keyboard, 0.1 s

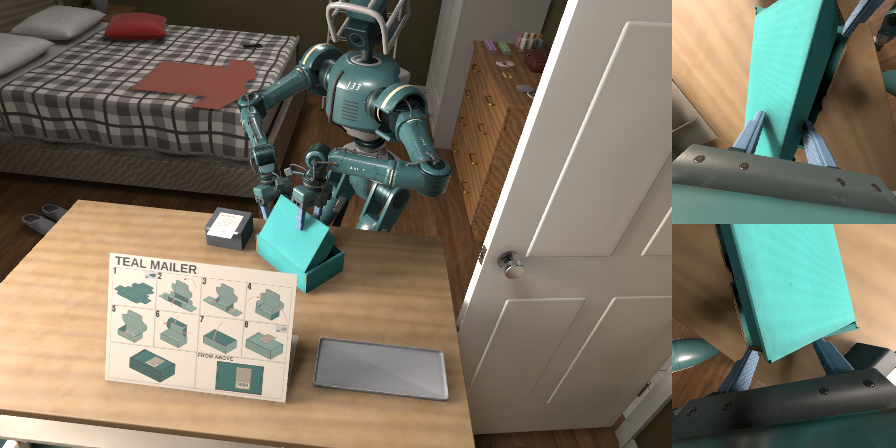R -116 887 1153, 25 93 -27, -75 1 -67, 75. L -25 811 1043, -9 99 -8, 72 12 69, 51. Base. Camera 973, 4 61 79, 100 -7 0

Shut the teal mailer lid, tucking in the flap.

L> d4 f10 w5 k4 j4 x1
